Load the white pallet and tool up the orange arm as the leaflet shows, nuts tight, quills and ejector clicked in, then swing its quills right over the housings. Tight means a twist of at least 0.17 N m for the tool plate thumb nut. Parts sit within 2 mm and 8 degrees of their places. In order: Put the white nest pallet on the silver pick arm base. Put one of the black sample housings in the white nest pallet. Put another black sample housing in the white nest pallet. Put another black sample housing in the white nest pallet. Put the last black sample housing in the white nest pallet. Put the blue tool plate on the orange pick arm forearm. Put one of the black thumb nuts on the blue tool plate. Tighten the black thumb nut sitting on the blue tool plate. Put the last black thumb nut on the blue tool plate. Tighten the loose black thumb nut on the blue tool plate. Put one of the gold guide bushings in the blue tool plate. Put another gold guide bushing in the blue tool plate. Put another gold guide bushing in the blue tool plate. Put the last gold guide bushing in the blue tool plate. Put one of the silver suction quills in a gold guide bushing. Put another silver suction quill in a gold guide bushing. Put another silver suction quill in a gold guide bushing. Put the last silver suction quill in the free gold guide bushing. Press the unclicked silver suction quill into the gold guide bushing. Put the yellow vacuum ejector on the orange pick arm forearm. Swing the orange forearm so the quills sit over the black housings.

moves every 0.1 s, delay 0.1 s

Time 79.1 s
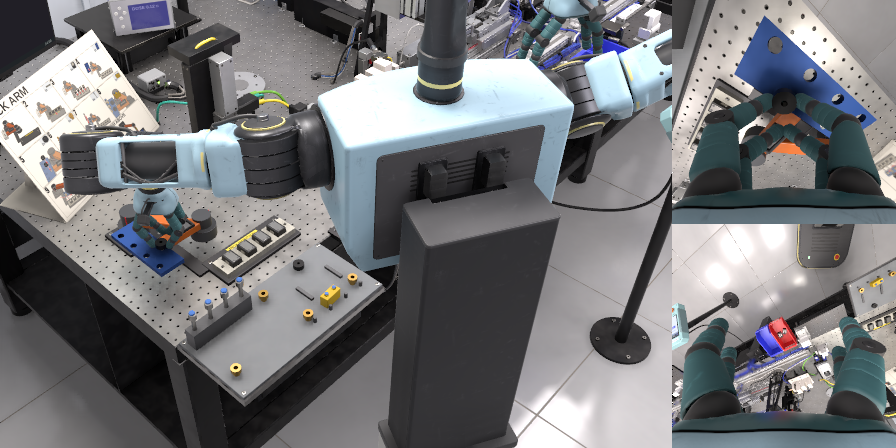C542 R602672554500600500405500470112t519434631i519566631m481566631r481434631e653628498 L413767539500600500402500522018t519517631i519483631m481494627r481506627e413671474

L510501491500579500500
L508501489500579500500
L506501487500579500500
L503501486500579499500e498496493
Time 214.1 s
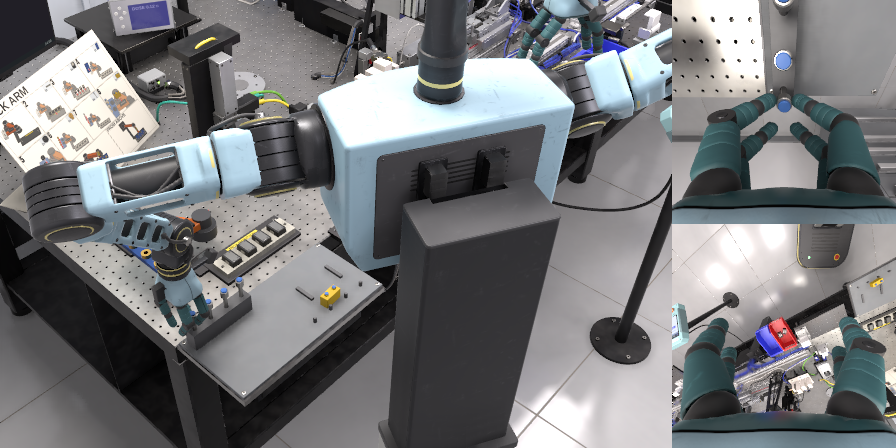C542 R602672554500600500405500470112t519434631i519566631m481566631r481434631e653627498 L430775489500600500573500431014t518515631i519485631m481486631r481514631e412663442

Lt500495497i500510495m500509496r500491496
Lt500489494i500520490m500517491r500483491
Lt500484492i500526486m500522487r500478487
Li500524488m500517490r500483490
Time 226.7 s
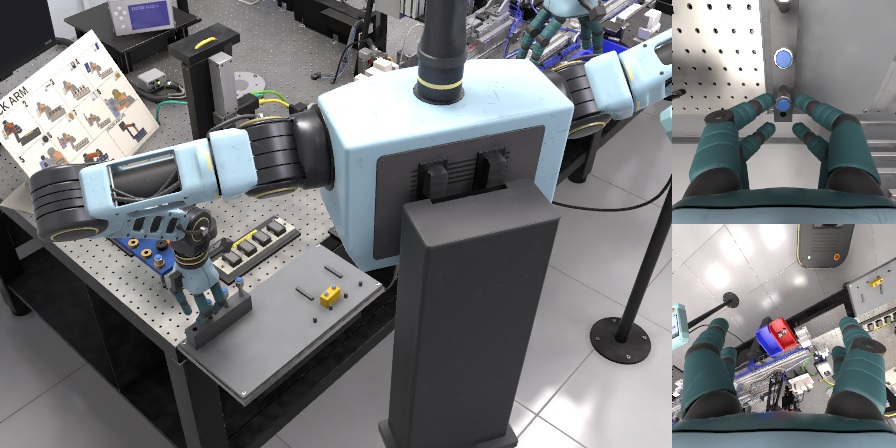C542 R602672554500600500405500470112t519434631i519566631m481566631r481434631e653627498 L437775496500600500573500432017t518516631i519483631m481483631r481517631e412668447

Lm500504500r500496500
Lt500501500i500500499m500504501r500496501
Lm500504500r500496500
Lt500495498i500508497m500504498r500495498
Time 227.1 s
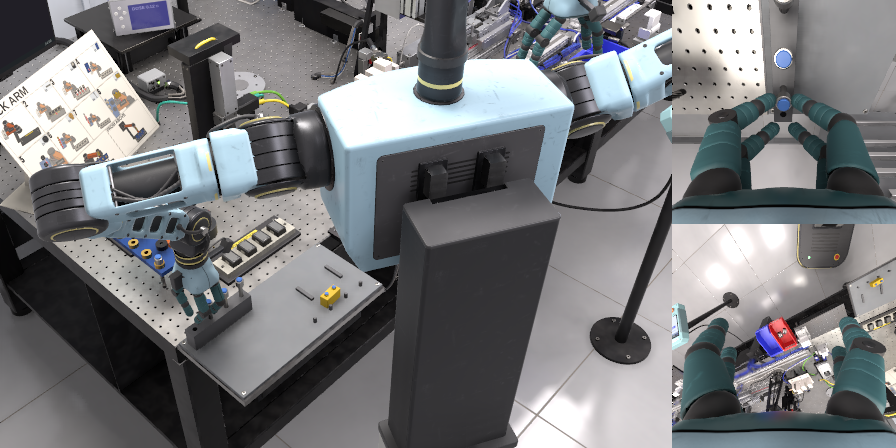C542 R602672554500600500405500470112t519434631i519566631m481566631r481434631e653627498 L437775496500600500573500432015t518515631i519484631m481488631r481512631e412668447

Lt500488495i500518493m500513493r500487493
Lt500482492i500526488m500520488r500480488
Lt500482492i500526487m500518489r500482489
Lm500516491r500484491
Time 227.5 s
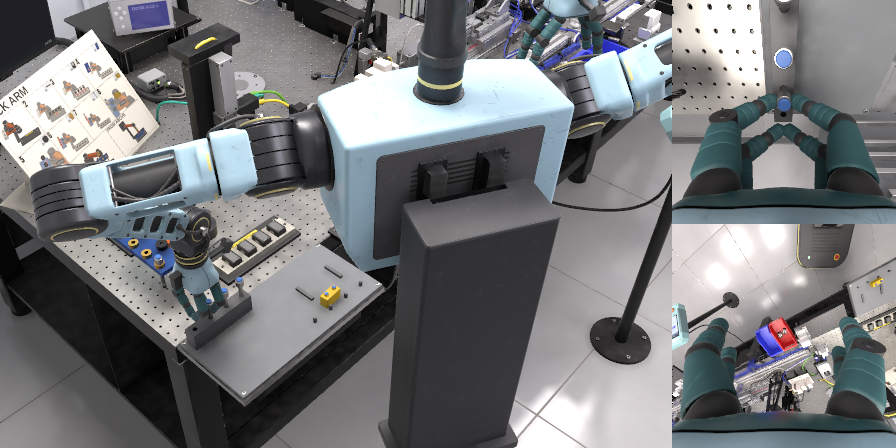C542 R602672554500600500405500470112t519434631i519566631m481566631r481434631e653627498 L436775496500600500573500432010t518513630i519487630m481494628r481506628e412668447

hold
Lt500488496i500518492m500509496r500491496
Lt500493498i500512496m500503499r500497499
hold
hold
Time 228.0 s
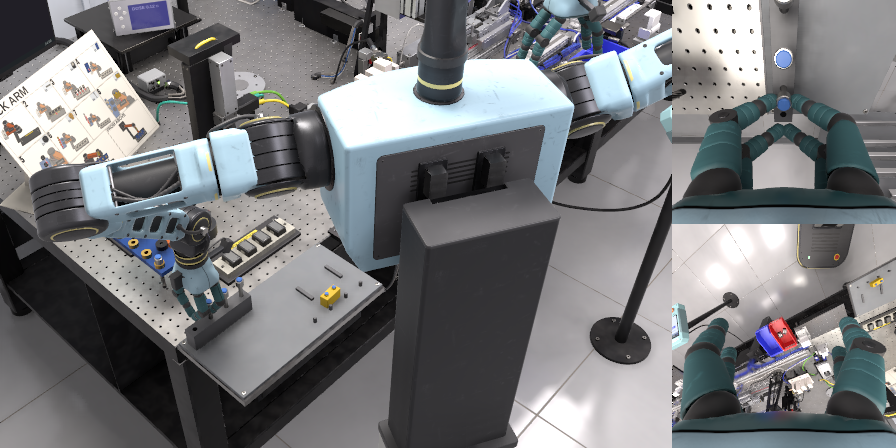C542 R602672554500600500405500470112t519434631i519566631m481566631r481434631e653627498 L437775496500600500573500432010t518513631i519487631m481494628r481506628e412668447

L500491499i500513495
L500481499
L500468499
L500457500
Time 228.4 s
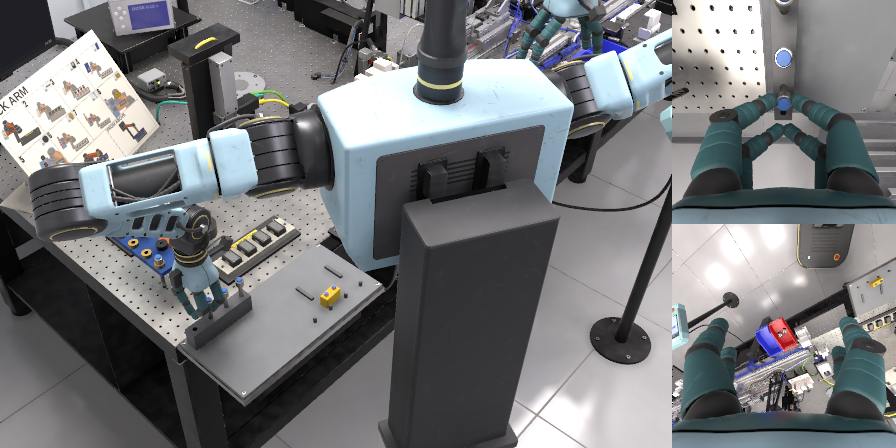C542 R602672554500600500405500470112t519434631i519566631m481566631r481434631e653627498 L436773496500600500573500432011t518513631i519486631m481494628r481506628e412666446

L496447503500501500500t500490496i500516493m500506497r500494497
L490441509500503500500t500489496i500518492m500509496r500491496
L479442518500504500500t500487494i500520490m500511494r500489494
L469446527500506499500t500485494i500523489m500513493r500487493
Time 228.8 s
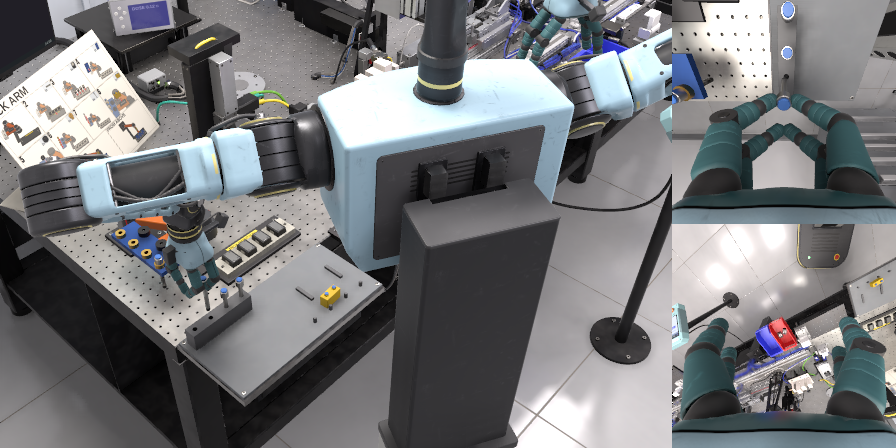C542 R602672554500600500405500470112t519434631i519566631m481566631r481434631e653627498 L435757497500600500572501431011t518513631i519486631m481494628r481506628e413658439

L460452535500507499500t500484492i500525487m500515491r500485491
L455459540500507499500t500484492i500526486m500516491r500484491
L451472544500507500500
L449486546500508500500t500484493
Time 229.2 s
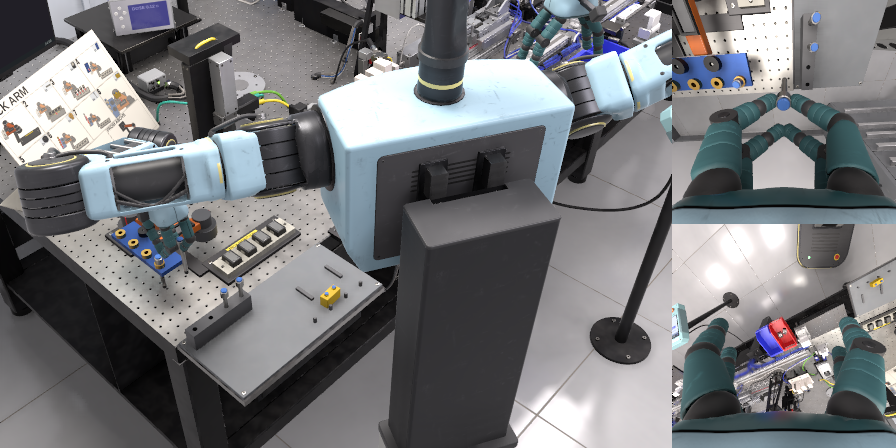C542 R602672554500600500405500470112t519434631i519566631m481566631r481434631e653627498 L424741507500600500567500426010t518512630i519487631m481495628r481505628e413656438

L451506544500508500500
L456522540500508500500
L467528530500506501500
L477526520
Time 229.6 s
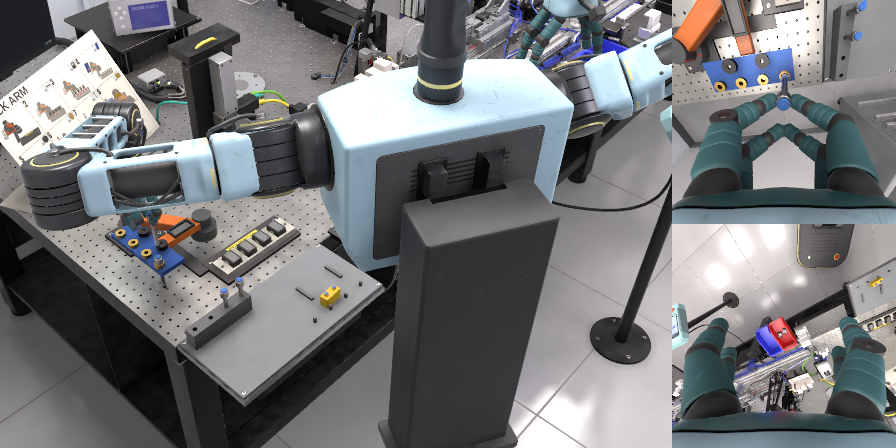C542 R602672554500600500405500470112t519434631i519566631m481566631r481434631e653627498 L410739520501600500561499421010t518512630i519487631m481495628r481505628e411663449

L488517510501502502500
hold
L499503500501501501500
Lt500489496i500519491m500509496r500491496
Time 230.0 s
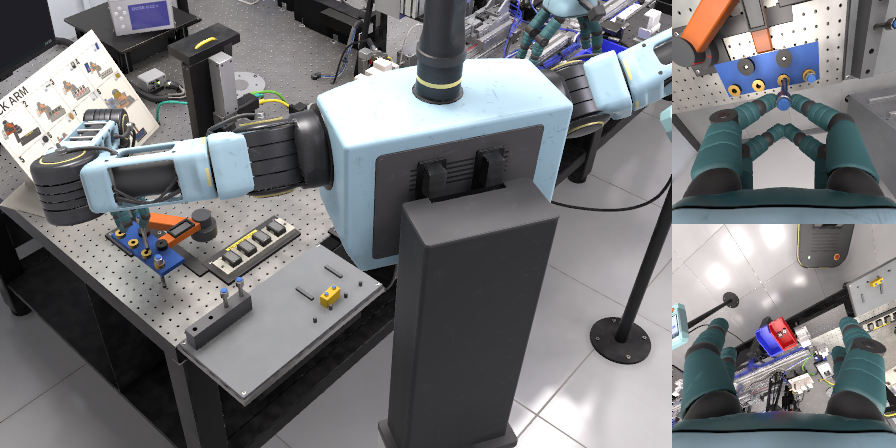C542 R601672554500600500405500470112t519434631i519566631m481566631r481434631e653627498 L402747527501600499558499418010t518512630i519487631m481495628r481505628e410667455

Lt500494498i500513495m500503499r500497499
hold
L500500498501500501500
L499500497502500502500
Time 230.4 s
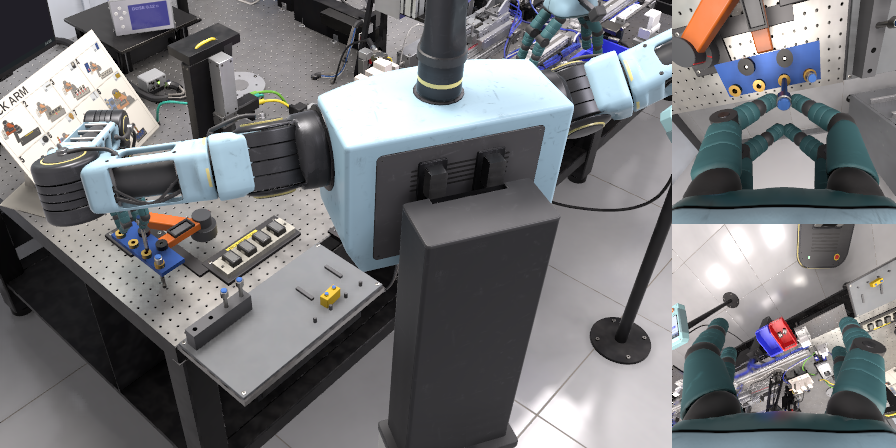C542 R602672554500600500405500470112t519434631i519566631m481566631r481434631e653627498 L402748527500600500557500418011t518513631i519486631m481494628r481506629e410667456

L499501496503500502500
L499502496
L500503497
L500504499
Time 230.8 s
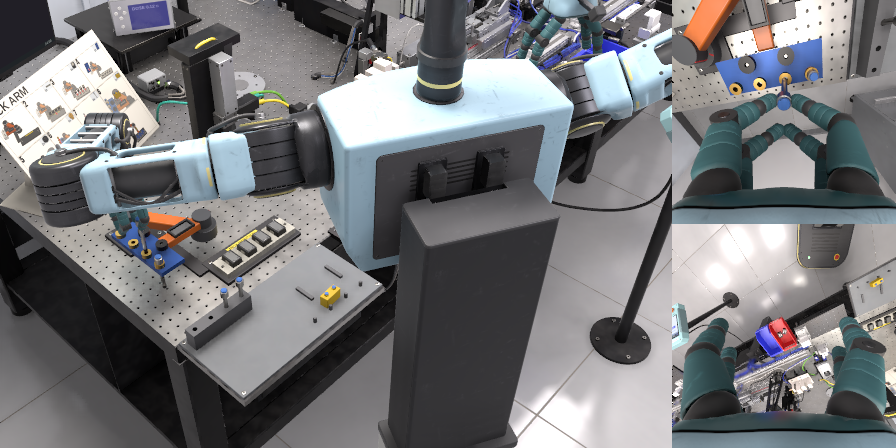C542 R602672554500600500405500470112t519434631i519566631m481566631r481434631e653627498 L401748527499600502557502418011t518513631i519486631m481494628r481506629e410667454

L501504500
L501504500
L501503499
hold
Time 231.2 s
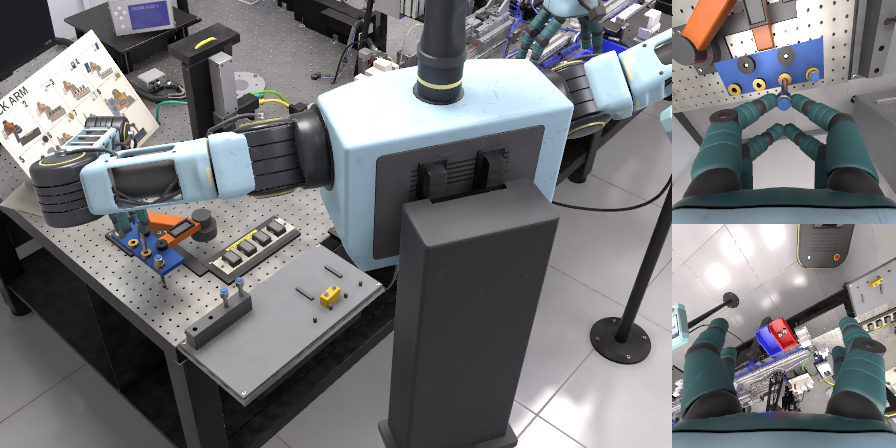C542 R602672554500600500405500470112t519434631i519566631m481566631r481434631e653627498 L401750527499600503557503418011t518513631i519486631m481494628r481506629e411667454

hold
hold
hold
L501507499t500491497i500516493m500506497r500494497
L501515499t500488495i500521490m500511494r500489494
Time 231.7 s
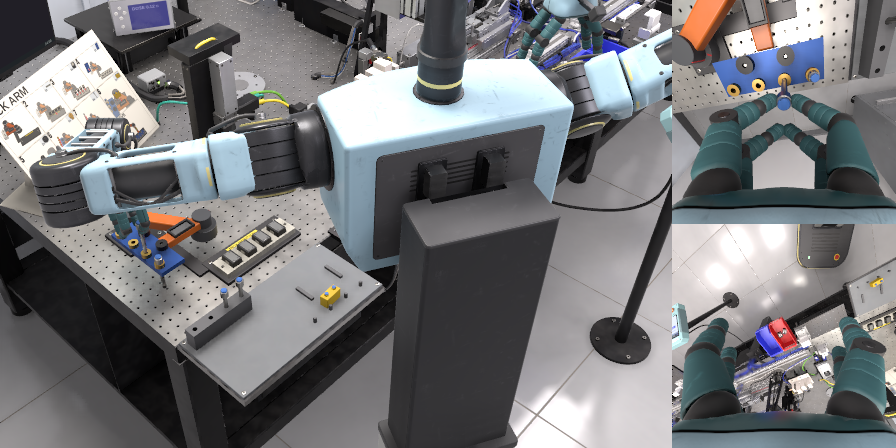C542 R602672554500600500405500470112t519434631i519566631m481566631r481434631e653627498 L401750526499600503557503418011t518513631i519486631m481494628r481506629e411667454

L501524499t500487495r500488494
L500529499i500522490m500512494e501509510
L500531499t500485494i500524488m500514493r500486493e501509512
L500529499t500483492i500527485m500517490r500483490
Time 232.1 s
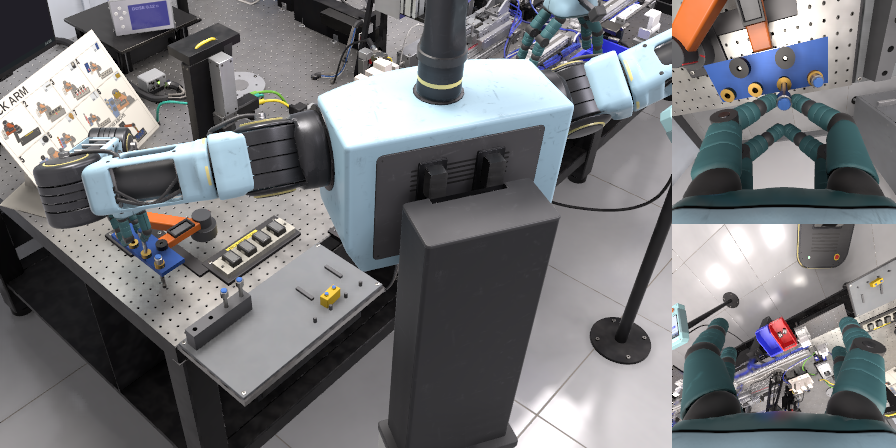C542 R602672554500600500405500470112t519434631i519566631m481566631r481434631e653627498 L401757527499600502557503418010t518513631i519487631m481494628r481506628e411669456

L501524499t500480490i500531481m500521487r500479487
L501519499t500478489i500534479m500523485r500476485
L501514499t500476487i500537475m500526482r500473481
L501510499t500477488i500536476r500474482
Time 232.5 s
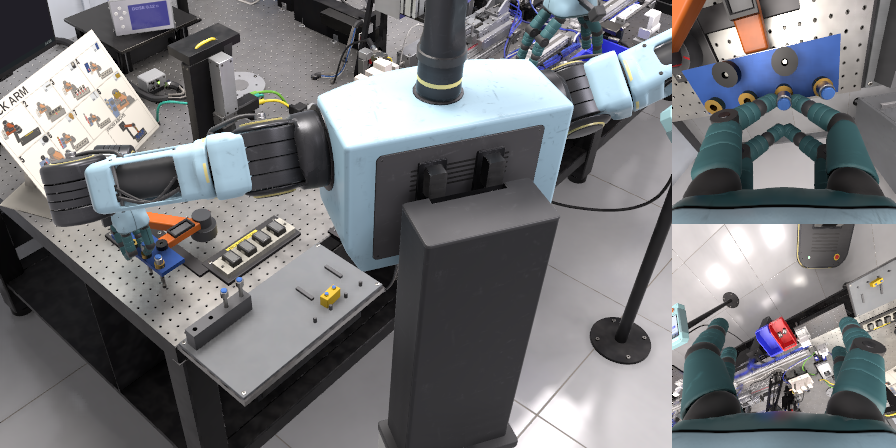C542 R601672554500600500405500470112t519434631i519566631m481566631r481434631e653627498 L401766527499600502557503418009t518512631i519487631m481495628r481505628e411672459

L500509499t500482492i500528484m500518489r500482489
L500510499t501484493i500527485m500517490r500483490
Lt501481491i500531481m500521487r500479487
L500508499t500478489i500535478m500524484r500476484
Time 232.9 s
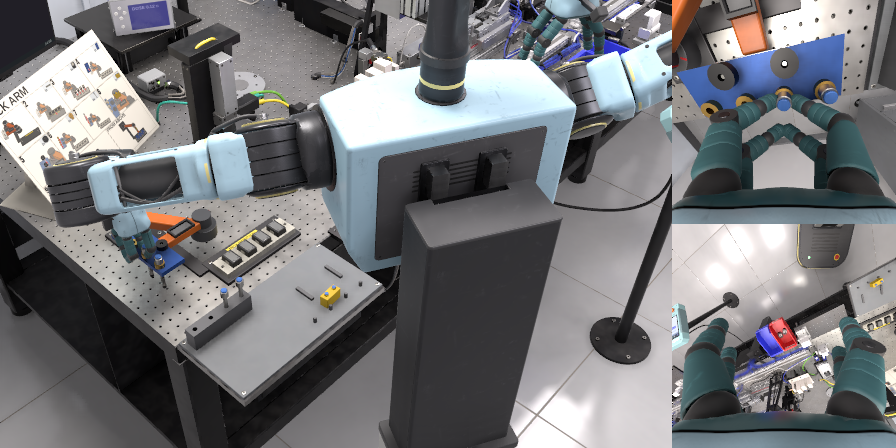C542 R602672554500600500405500470112t519434631i519566631m481566631r481434631e653627498 L401767527499600503558504418009t518512630i519487631m481495628r481505628e411673460

L500504499t500475486i500537476m500527481r500473480
L500499499t500473484i500539472m500530477r500470477
L500497499
L500496499
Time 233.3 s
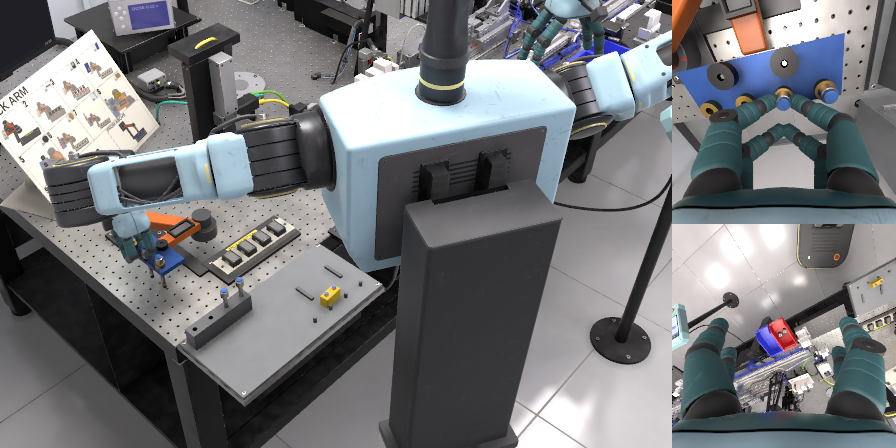C542 R602672554500600500405500470112t519434631i519566631m481566631r481434631e653627498 L401767527499600503557503418008t518512630i519487630m481495628r481505628e411673460

hold
Lt500478488i500534479m500524484r500476483
Lt500483492i500526486m500516490r500483490
L501498499t500487495i500521490m500511494r500489494
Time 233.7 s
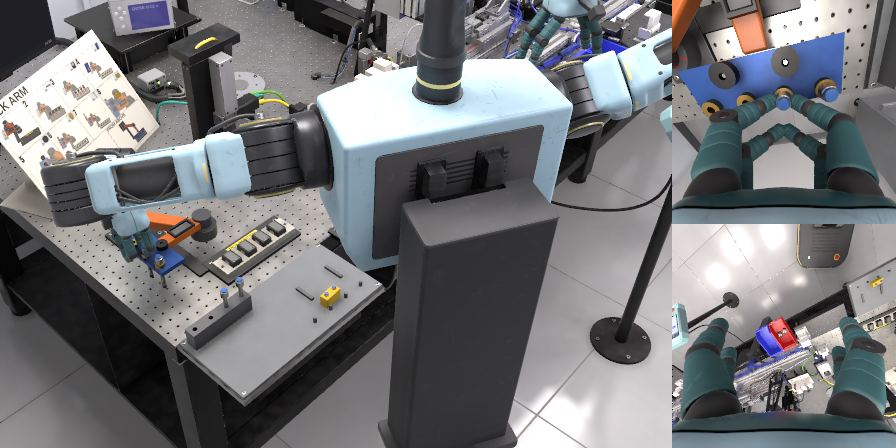C542 R601672554500600500405500470112t519434631i519566631m481566631r481434631e653627498 L401767527499600503557503418009t518512630i519487630m481495628r481505628e411673460

hold
hold
L500501499t500493497i500511496m500506497r500494497
L501503499t500499500i500499500m500501500r500499500
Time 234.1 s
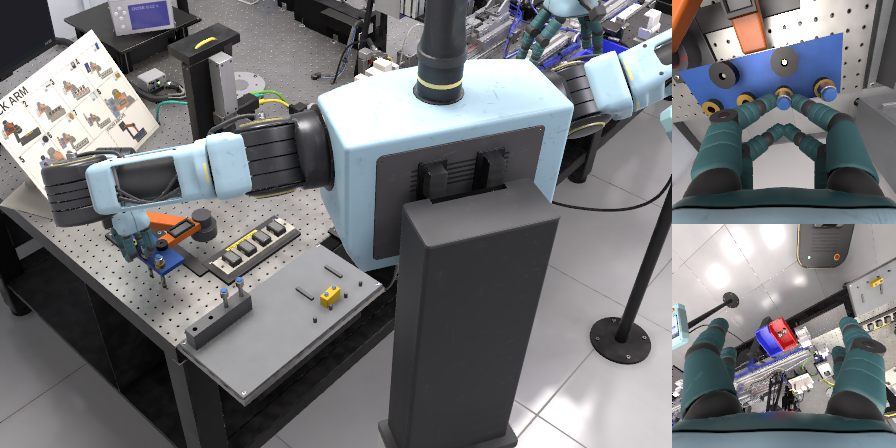C542 R602672554500600500405500470112t519434631i519566631m481566631r481434631e653627498 L401766527498600503557503418010t518513631i519487631m481494628r481505628e411672460

Lt500502500i500498500m500498500r500502500
Lt500503500i500497500m500497500r500503500
hold
L500499499m500498500
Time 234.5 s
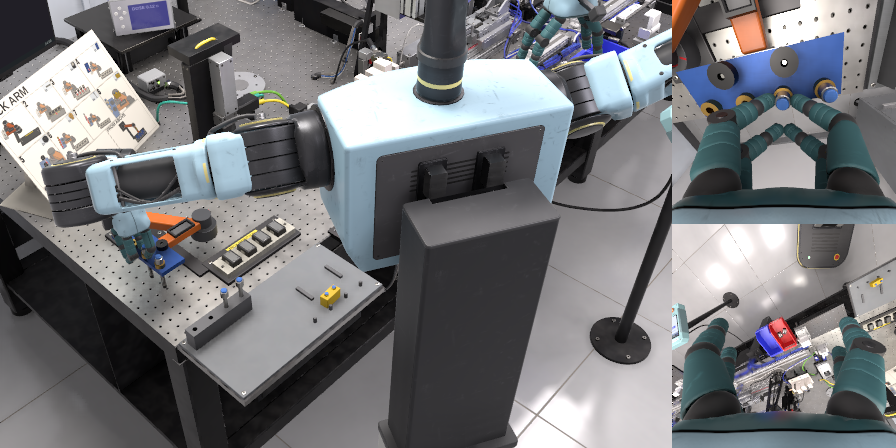C542 R602672554500600500405500470112t519434631i519566631m481566631r481434631e653627498 L401767526498600503557503418014t518514631i519484631m481493628r481507629e411673460

L500492499
L501481499t500501500i500498500m500498500r500502500
L505465497500498500500t500502500i500499500m500494501r500506501
L511453493500497500500t500502500m500493502r500508502
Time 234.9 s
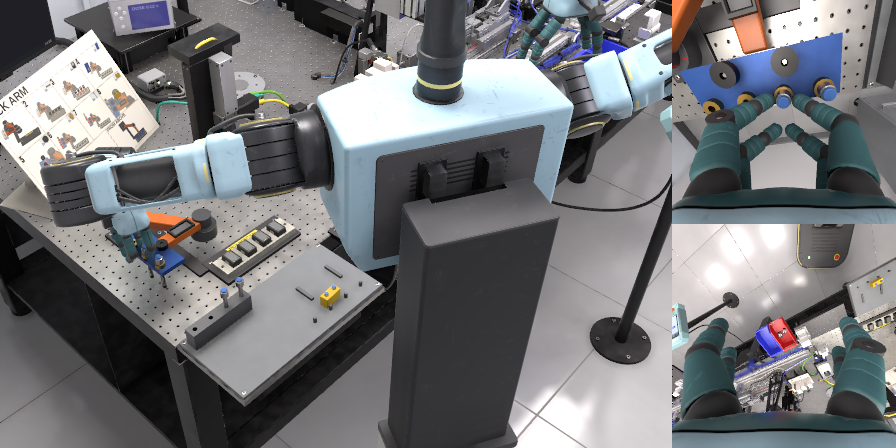C542 R601672554500600500405500470112t519434631i519566631m481566631r481434631e653627498 L401765527498600503557503418018t518516631i519482631m481490628r481509628e411672459

L526456485499495499500t500502500m500493502r500507502
L542468477499493499500i500499500r500505502
L554489470498492499500m500497501r500503501
L560506467498492499500m500498501
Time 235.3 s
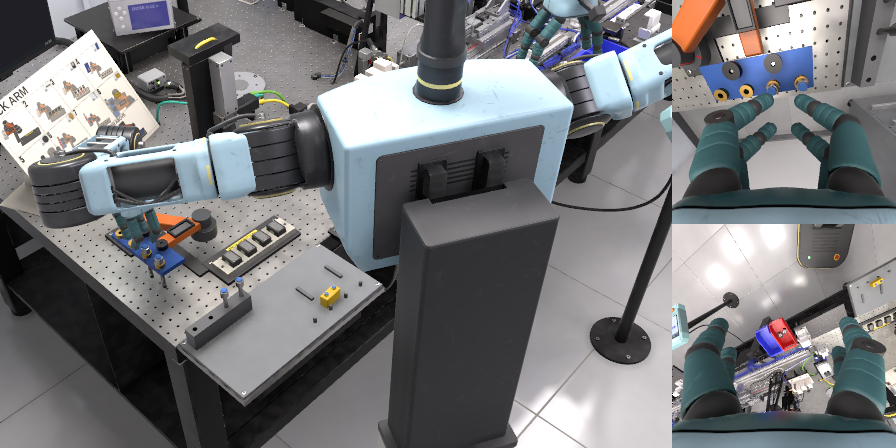C542 R602672554500600500405500470112t519434631i519566631m481566631r481434631e653627498 L408752523498600503561503421021t518518631i519481631m481483630r481517630e411666451

L561519466499493498500
L560527467499493498500r500501500
L557532468499493498500
L553534471499493499500
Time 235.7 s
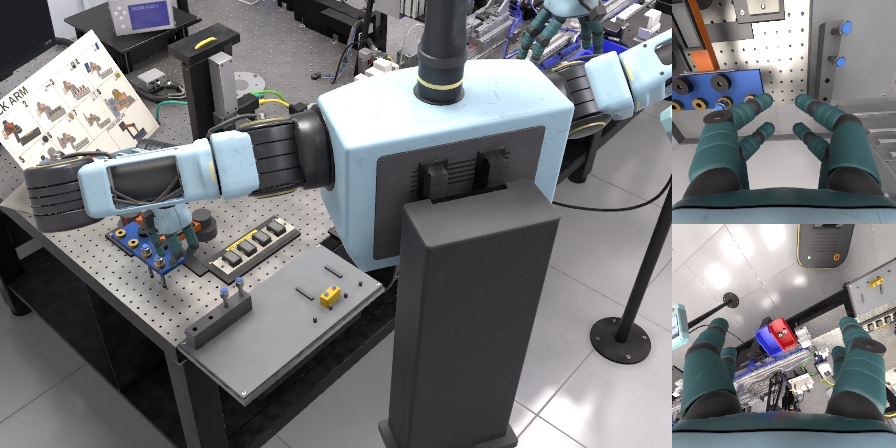C542 R602672554500600500405500470112t519434631i519566631m481566631r481434631e653627498 L427756513499600501568502426022t518519631i519481631m481481631r481518631e411664447

L542530476499495499500
L530524483500496499500
L518514490500498499500
hold
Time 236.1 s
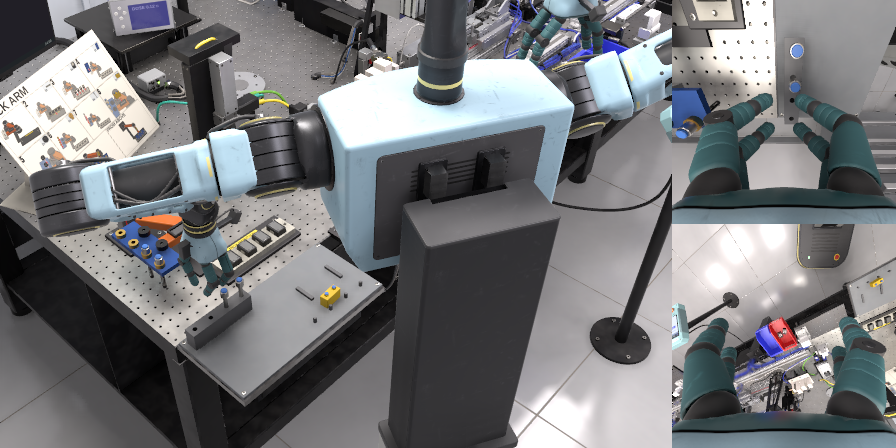C542 R602672554500600500405500470112t519434631i519566631m481566631r481434631e653627498 L441766505499600500572501431022t518519631i519481631m481481631r481519631e411668449

hold
hold
hold
L500508498
L500517498
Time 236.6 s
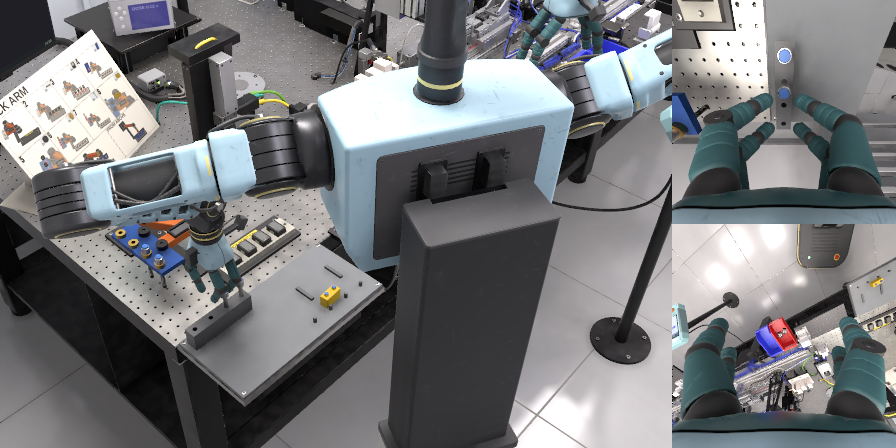C542 R602672554500600500405500470112t519434631i519566631m481566631r481434631e653627498 L443768504500600500573500432022t518519631i519481631m481481631r481519631e411669449

L500522498
L500520498
L500514499
hold
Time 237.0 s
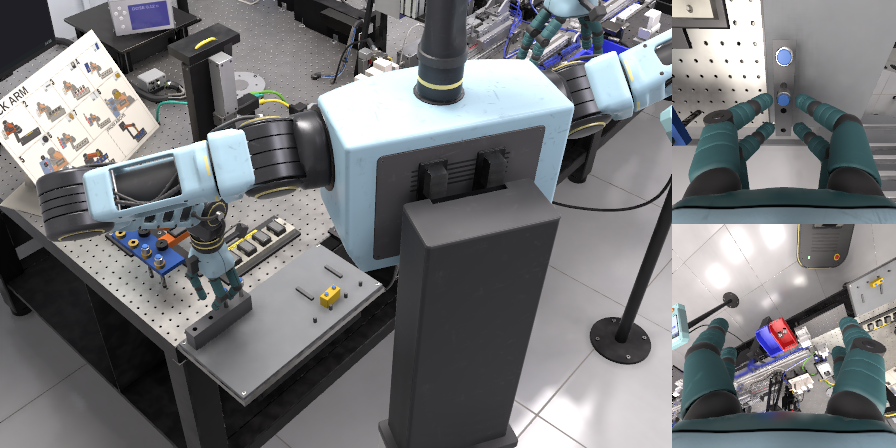C542 R602672554500600500405500470112t519434631i519566631m481566631r481434631e653627498 L443773503500600500573500432022t518519631i519481631m481481631r481519631e412672451

hold
Lt500496500i500506500m500505500r500495500
hold
Lt500496500i500506500m500505500
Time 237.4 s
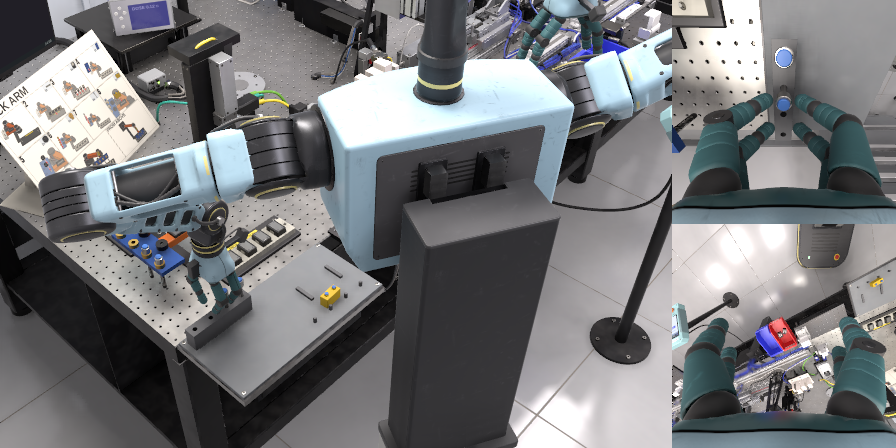C542 R602672554500600500405500470112t519434631i519566631m481566631r481434631e653627498 L443775503500600500573500432020t518518631i519482631m481482631r481518631e412673452

Lt500496500i500506500m500505500r500495500
Lt500501500i500501499m500505500r500495500
Lt500499500i500503499m500501500r500499500
Lt500493497i500513495m500509496r500491496
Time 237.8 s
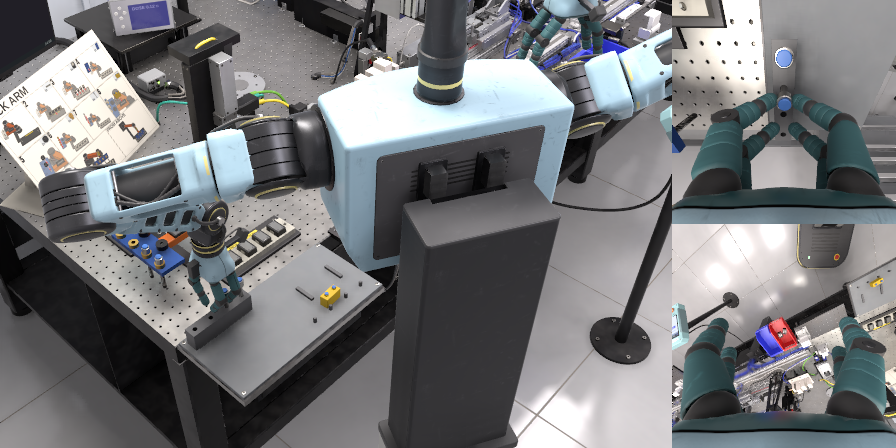C542 R602672554500600500405500470112t519434631i519566631m481566631r481434631e653627498 L443775503500600500573500432013t518515631i519486632m481488631r481512631e412673452

Lt500486494i500521490m500517491r500483491
Lt500483492i500526486m500522487r500478488
Lr500483490
Lt500484493m500517490
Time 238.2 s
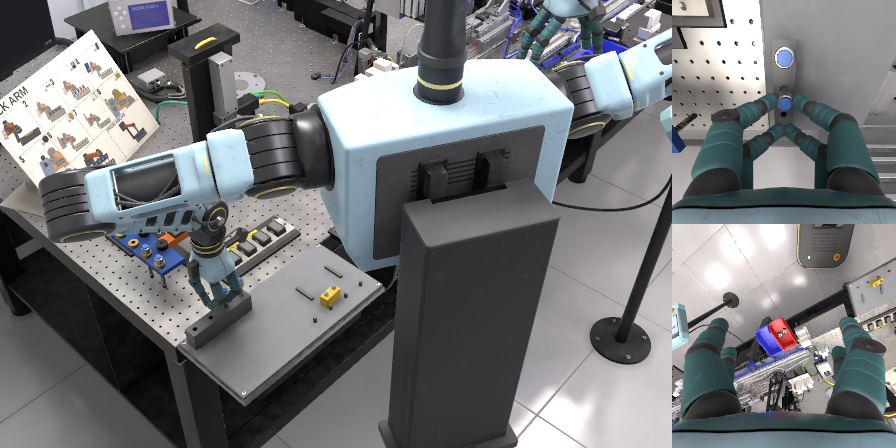C542 R602672554500600500405500470112t519434631i519566631m481566631r481434631e653627498 L443775503500600500573500432010t518514630i519488631m481495628r481506628e412673452

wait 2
L501491499
L501481499
L501467499
L499456499
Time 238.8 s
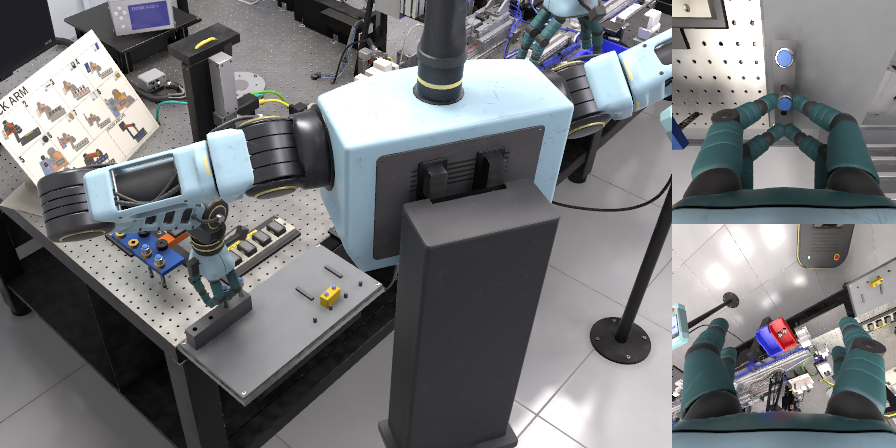C542 R602672554500600500405500470112t519434631i519566631m481566631r481434631e653627498 L443773504500600500573500432010t518514630i519488631m481495628r481506628e412672451

L496446503500502500500
L491440510500503500500
L482443522500504500500
L472450534499505499500
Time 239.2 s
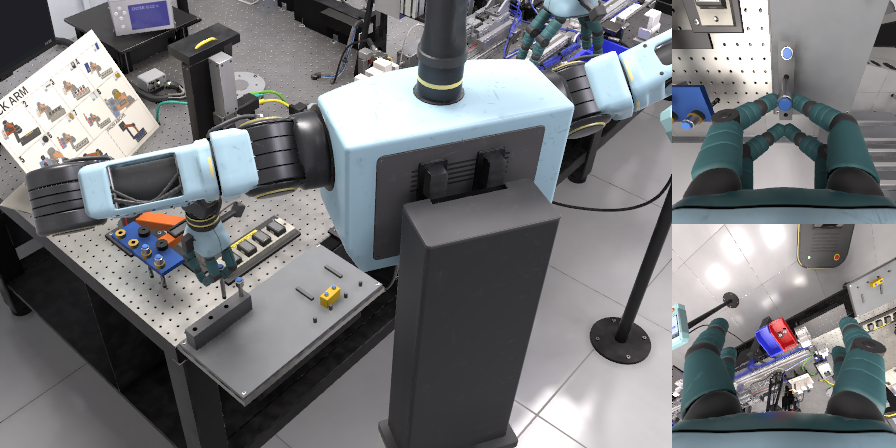C542 R602672554500600500405500470112t519434631i519566631m481566631r481434631e653627498 L442757505500600501572501431010t518513630i519488631m481495628r481506628e411664446

L462463544499506499500
L454474549500506499500
L447482548500506499500
L441487543500506500500e497507526
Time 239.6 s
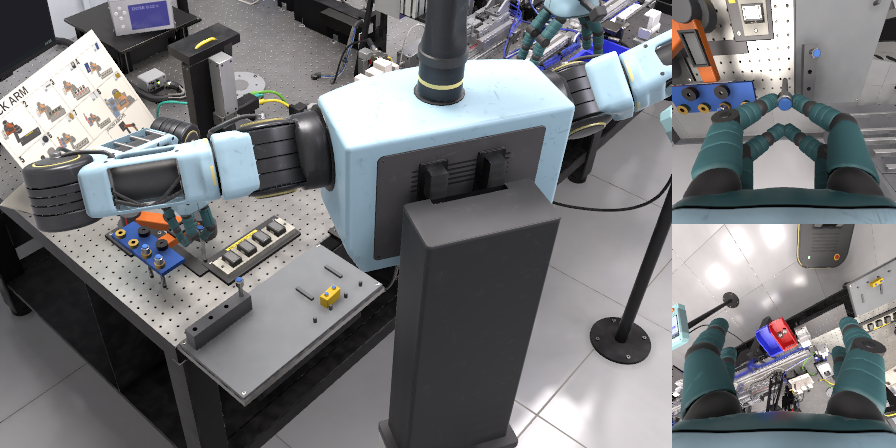C542 R602672554500600500405500470112t519434631i519566631m481566631r481434631e653627498 L431744517501600500568499426009t518513630i519488631m481495628r481506628e411663448

L436491534501506500500
L432495527501506500500
L432503520501506501500
L437511516501506501500
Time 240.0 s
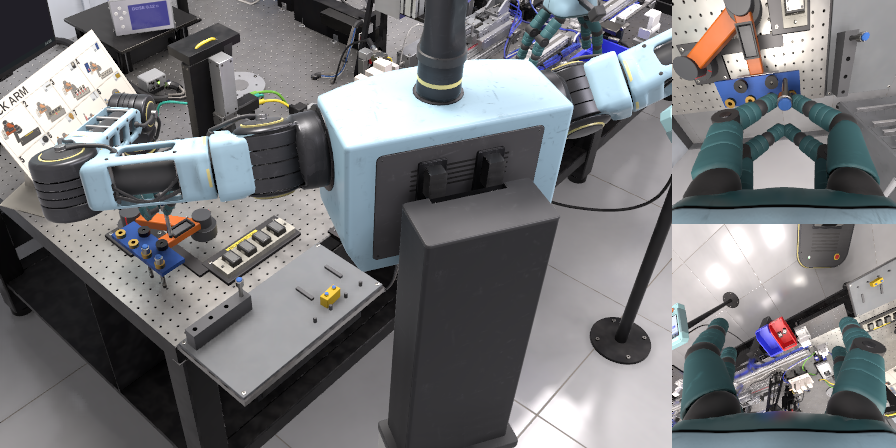C542 R602672554500600500405500470112t519434631i519566631m481566631r481434631e653628498 L412741530502600499563498422009t518513630i519488631m481495628r481506628e410666456

L454519510501505501500
L472522505
L487517501
hold
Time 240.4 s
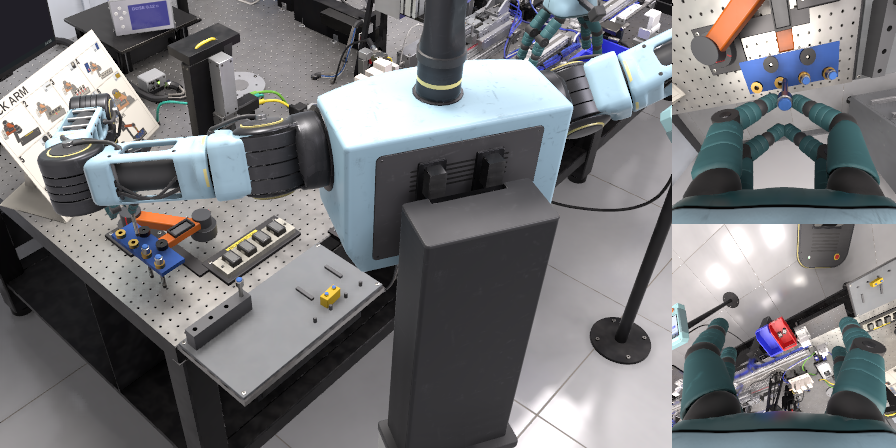C542 R601672554500600500405500470112t519434631i519566631m481566631r481434631e653628498 L395745535503600500558498419009t518513630i519488631m481495628r481506628e411669463

hold
hold
hold
hold
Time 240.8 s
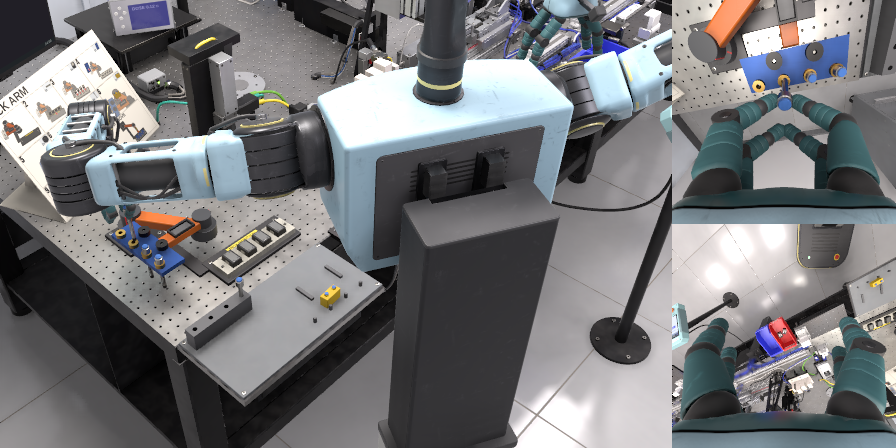C542 R602672554500600500405500470112t519434631i519566631m481566631r481434631e653628498 L394748535502600500558499418009t518513630i519488631m481495628r481506628e411670464

L499501498501500501500
L499501497502501502500
L499502497
L500502497
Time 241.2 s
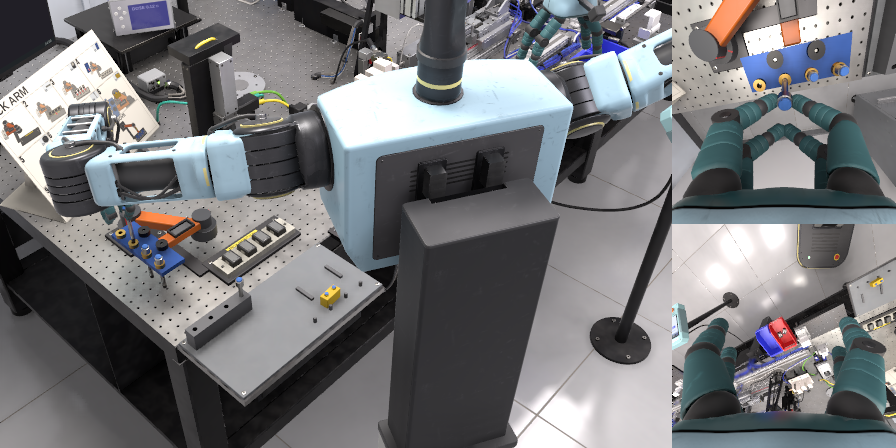C542 R601672554500600500405500470112t519434631i519566631m481566631r481434631e653628498 L393748535500600501557501418009t518513630i519488631m481495628r481506628e411670463

L500504498
L500505499
L500505499
L501504499
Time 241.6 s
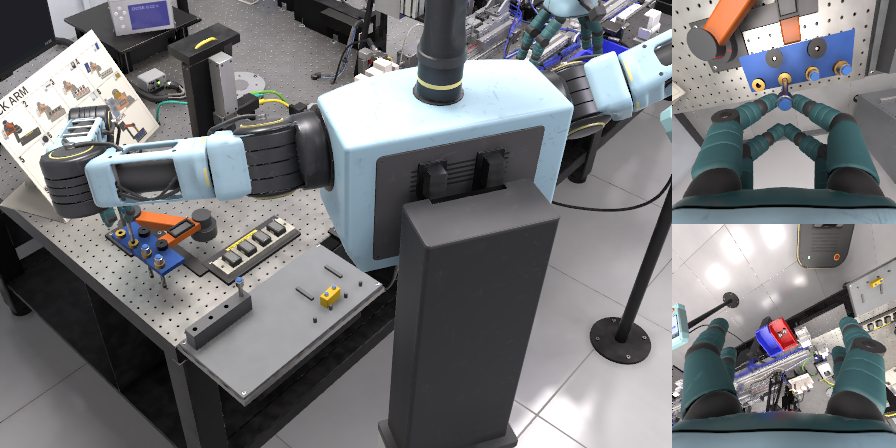C542 R602672554500600500405500470112t519434631i519566631m481566631r481434631e653628498 L393750534500600502557501418009t518513630i519488631m481495628r481506628e411670463

L501502499
hold
hold
hold
hold
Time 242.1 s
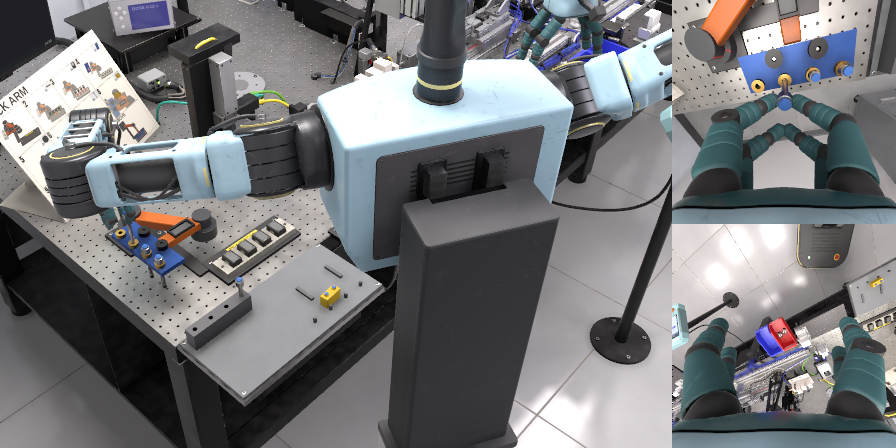C542 R602672554500600500405500470112t519434631i519566631m481566631r481434631e653628498 L393751534500600502557502418009t518513630i519488631m481495628r481506628e411670463

L500506499t500477488i500535477m500526482r500474482
L500514499t501474485i500539472m500530477r500470478
L501524499i500540471m500531476r500470477
L501530499
L501531499
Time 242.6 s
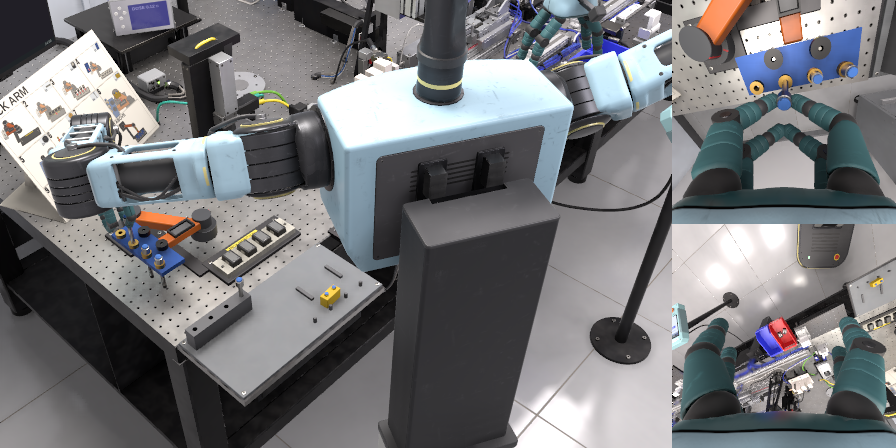C542 R602672554500600500405500470112t519434631i519566631m481566631r481434631e653628498 L393754534500600502557501418008t519513629i519488631m481495628r481505628e411672464

L501529499
L501524499
L501519499
L501514499
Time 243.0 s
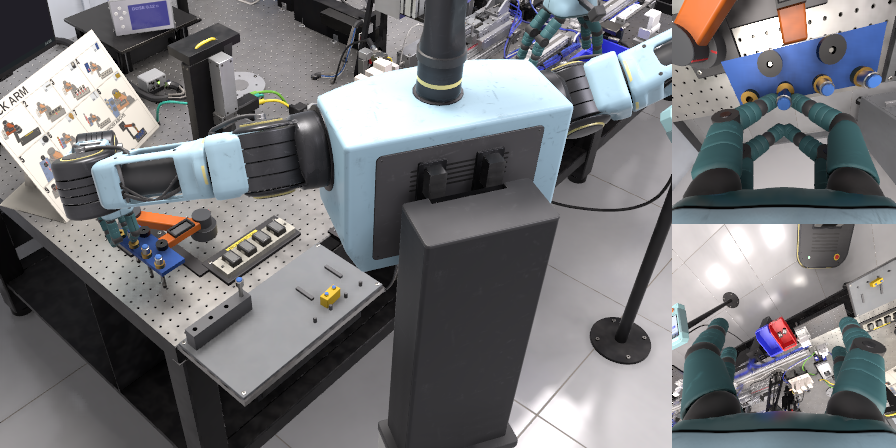C542 R601672554500600500405500470112t519434631i519566631m481566631r481434631e653628498 L393764534500600502557501418008t519512629i519488631m481495628r481505628e413676467

L500511499
L501509499
L501510499
hold
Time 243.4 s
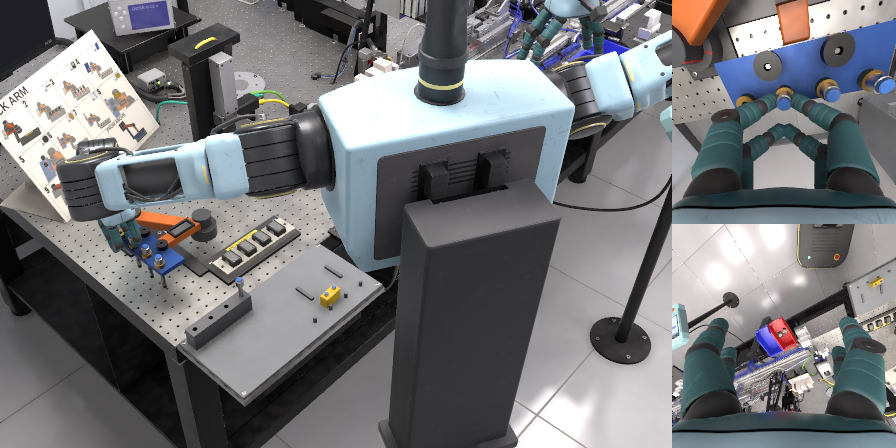C542 R602672554500600500405500470112t519434631i519566631m481566631r481434631e653628498 L393767534500600503557502418008t519512629i519488631m481495628r481505628e413677468

hold
L500505499
L500501499
L500498499
